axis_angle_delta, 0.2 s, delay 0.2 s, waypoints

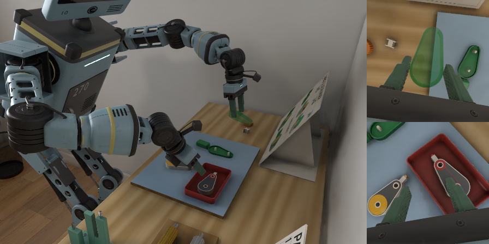R 623 -216 876, 35 47 -81, 82 -57 2, 59. L 704 109 935, 20 -6 -98, -30 -95 0, 55. Base. Camera 813 -948 1419, -27 85 -46, 95 31 2

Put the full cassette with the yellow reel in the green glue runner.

right position: -2.2 1.4 0.1; rotation: -0.01 0.06 -1.00 11.6
left position: 0.0 0.0 0.1; gripper: 4.0
base: 0.0 0.0 0.0
